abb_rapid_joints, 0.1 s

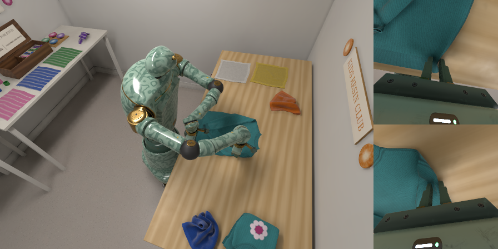R joints 104 20 -106 71 -111 90 -150, 607 -124 816, 0 0 -100, -10 -99 0, 17. L joints 92 -10 -95 97 113 -108 143, 338 -125 814, 1 0 -100, 1 -100 0, 17. Torso joints 220. Base. Camera 612 -736 1894, -27 54 -80, 94 34 -8
T_ROB_R: MoveAbsJ [104.2,19.8,-105.7,71.0,-110.9,90.2,-150.2], vmax, fine, tool0;
T_ROB_R: g_MoveTo 16.6;
T_ROB_L: MoveAbsJ [92.1,-10.3,-94.9,97.3,112.6,-107.9,143.0], vmax, fine, tool0;
T_ROB_L: g_MoveTo 16.6;
Set_torso [219.6];
Set_base [0.0,0.0,0.0];

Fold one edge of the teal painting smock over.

T_ROB_R: MoveAbsJ [104.2,19.5,-105.9,71.3,-111.3,89.9,-149.7], vmax, fine, tool0;
T_ROB_R: g_MoveTo 12.7;
T_ROB_L: MoveAbsJ [92.0,-9.9,-95.2,97.9,112.3,-107.8,143.2], vmax, fine, tool0;
T_ROB_L: g_MoveTo 12.6;
Set_base [0.1,-0.2,0.0];
